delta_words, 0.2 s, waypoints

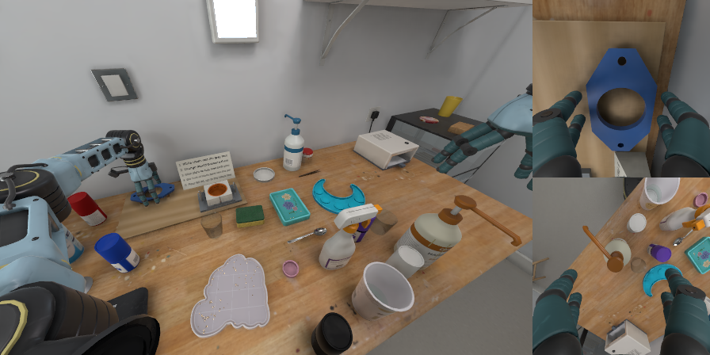R 419 204 275, 0 100 0, -92 0 39, 112, tips 18 -66 131, 19 66 131, -19 66 131, -19 -66 131. L -448 485 509, 0 100 0, -38 0 92, 104, tips 18 60 131, 19 -60 131, -19 -60 131, -19 60 131. Base. Head 23 39. Camera 516, 0 63 78, 100 0 0

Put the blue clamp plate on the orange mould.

R right 0 tipaway 0t500499500 L right 0 tipaway 0 close 15t500491500i500509500m500507500r500493500 B500500500 E500500
